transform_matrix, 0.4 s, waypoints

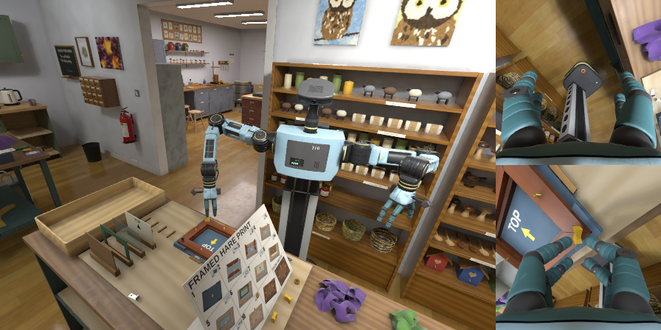R 325 -414 76, 24 12 -96, -84 -47 -27, 18, tips 18 -16 131, 19 18 131, -19 17 131, -19 -16 131. L 317 369 240, 0 0 -100, 67 -74 0, 112, tips 19 66 131, 19 -66 131, -19 -66 131, -19 66 131. Base. Camera 1188 1 787, -87 -24 -42, -28 96 4
right matrix: 0.487 -0.841 0.235 0.325 -0.873 -0.471 0.124 -0.414 0.006 -0.266 -0.964 0.076; gripper: 0.018; thumb: 0.018 -0.016 0.131; index: 0.019 0.018 0.131; middle: -0.019 0.017 0.131; ring: -0.019 -0.016 0.131
left matrix: 0.742 0.671 -0.001 0.317 0.671 -0.742 -0.002 0.369 -0.002 0.001 -1.000 0.240; gripper: 0.112; thumb: 0.019 0.066 0.131; index: 0.019 -0.066 0.131; middle: -0.019 -0.066 0.131; ring: -0.019 0.066 0.131
base: 0.000 0.000 0.000

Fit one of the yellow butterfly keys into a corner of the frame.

right matrix: 0.491 -0.819 0.297 0.323 -0.871 -0.462 0.165 -0.415 0.002 -0.340 -0.940 0.076; gripper: 0.017; index: 0.019 0.017 0.131
left matrix: 0.742 0.671 -0.002 0.318 0.671 -0.742 -0.002 0.369 -0.002 0.000 -1.000 0.239
base: 0.000 0.000 0.001
